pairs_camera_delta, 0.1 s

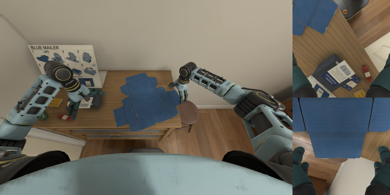R 224 -31 712, 0 53 85, -37 -79 49, 112, tips 19 -80 122, 19 80 122, -19 80 122, -19 -80 122. L -309 38 534, 6 61 79, -60 66 -46, 112, tips 19 95 113, 19 -94 113, -19 -94 113, -19 95 113. Base. Head 0 58. Camera 1424, 0 -53 -85

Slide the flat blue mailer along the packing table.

R: position x=+0 y=+0 z=+0 index index_x=+0 index_y=+0 index_z=+0 middle middle_x=+0 middle_y=+0 middle_z=+0 ring ring_x=+0 ring_y=+0 ring_z=+0 | L: position x=+47 y=+6 z=+20 rotation rx=+2.4 ry=+22.1 rz=+29.8 thumb thumb_x=+0 thumb_y=+0 thumb_z=+0 index index_x=+0 index_y=-1 index_z=-1 middle middle_x=+0 middle_y=-1 middle_z=-1 ring ring_x=+0 ring_y=+0 ring_z=+0 | base forward=+0 left=+0 turn_left=+0.0
